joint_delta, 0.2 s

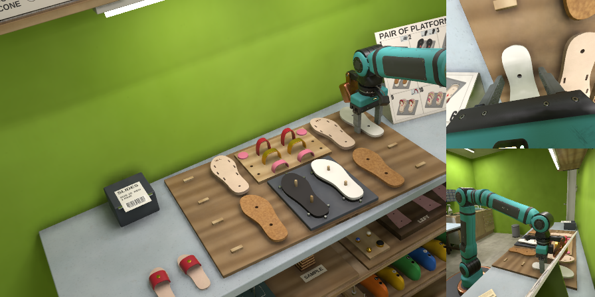R joints 26 9 101 0 70 -9, 662 -292 853, 0 0 -100, 29 96 0, 72. Camera 15 870 1746, 62 -53 -58, -71 -69 -13

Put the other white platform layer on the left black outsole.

R500501500500500499461
